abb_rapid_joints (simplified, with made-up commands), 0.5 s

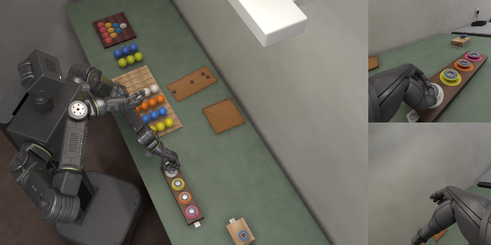R joints 119 29 -69 129 -117 62 -26, 344 111 586, 2 96 -28, 100 -3 -4, 81, tips 13 -10 103, 18 89 104, 3 90 105, -11 90 102, -24 88 86. L joints 2 28 -33 117 -1 -60 82, 467 101 34, 24 -50 -84, -91 -42 0, 0, tips 15 -32 90, 16 -47 90, 5 -36 63, -8 -34 55, -18 -32 50. Torso joints 819. Base. Camera 844 -605 1729, -21 48 -85, 94 34 -3
T_ROB_R: MoveAbsJ [118.6,28.8,-68.5,129.0,-116.5,62.1,-26.2], v10, fine, tool0;
T_ROB_R: g_MoveTo 80.6;
T_ROB_R: Set_thumb [12.5,-10.3,103.3];
T_ROB_R: Set_index [17.8,89.0,104.3];
T_ROB_R: Set_middle [3.3,89.6,105.3];
T_ROB_R: Set_ring [-10.6,89.9,102.2];
T_ROB_R: Set_little [-23.6,87.9,85.8];
T_ROB_L: MoveAbsJ [2.5,27.9,-33.5,116.8,-0.9,-60.1,82.2], v10, fine, tool0;
T_ROB_L: g_MoveTo 0.0;
T_ROB_L: Set_thumb [15.4,-31.8,89.8];
T_ROB_L: Set_index [15.8,-46.7,90.0];
T_ROB_L: Set_middle [4.9,-36.2,62.7];
T_ROB_L: Set_ring [-8.4,-33.8,55.3];
T_ROB_L: Set_little [-18.2,-32.3,49.7];
Set_torso [819.0];
Set_base [0.0,0.0,0.0];

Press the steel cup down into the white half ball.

T_ROB_R: MoveAbsJ [118.4,28.8,-68.7,128.5,-116.4,61.8,-26.7], v10, fine, tool0;
T_ROB_L: MoveAbsJ [2.4,27.5,-33.7,115.4,-1.1,-59.3,82.1], v20, fine, tool0;
T_ROB_L: g_MoveTo 1.6;
T_ROB_L: Set_thumb [13.6,-30.4,90.7];
T_ROB_L: Set_index [14.6,-49.6,92.2];
T_ROB_L: Set_middle [4.8,-36.3,63.0];
T_ROB_L: Set_ring [-8.4,-33.8,54.7];
T_ROB_L: Set_little [-18.0,-32.2,49.8];
Set_torso [817.8];
Set_base [-0.1,0.0,0.0];
